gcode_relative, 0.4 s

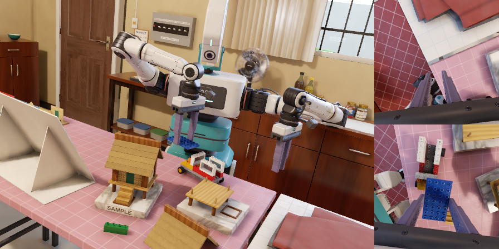R 364 -7 938, 0 -1 -100, 86 -51 0, 63. L 359 350 908, 0 0 -100, 86 -51 0, 27. Base. Camera 1474 228 1371, -93 -19 -31, -24 96 13

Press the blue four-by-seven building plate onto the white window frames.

T1 G91 G1 X-5.0 Y59.3 Z-17.0 A0.0 B0.0 C0.0 S52.8
